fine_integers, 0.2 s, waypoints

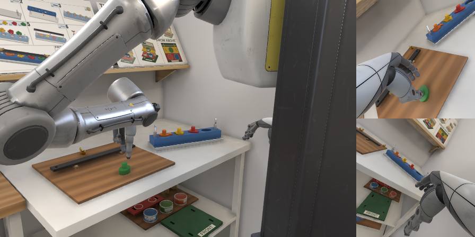R 356 -159 62, 31 12 -94, 88 33 34, 104, tips 9 -10 133, 25 112 135, 7 113 135, -11 113 131. L 373 315 80, 0 -1 -100, -100 -5 0, 34, tips 14 -25 134, 26 -76 135, 7 -76 135, -11 -43 71. Base. Camera -486 400 415, 93 -27 -25, -28 -96 2
35632,-15877,6201,16685,23935,4150,10370,876,-998,13307,2489,11229,13491,652,11272,13533,-1137,11313,13133,37278,31528,7967,22757,-21589,150,3449,1440,-2522,13408,2597,-7611,13529,681,-7572,13533,-1074,-4327,7103,0,0,0

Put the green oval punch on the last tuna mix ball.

35646,-15884,6194,16686,23927,4140,10370,877,-993,13308,2491,11221,13493,655,11266,13535,-1140,11305,13136,36464,32476,6898,23131,-21176,33,3481,1486,-2518,13412,2599,-7693,13553,679,-7564,13533,-1071,-4302,7074,-5,3,5
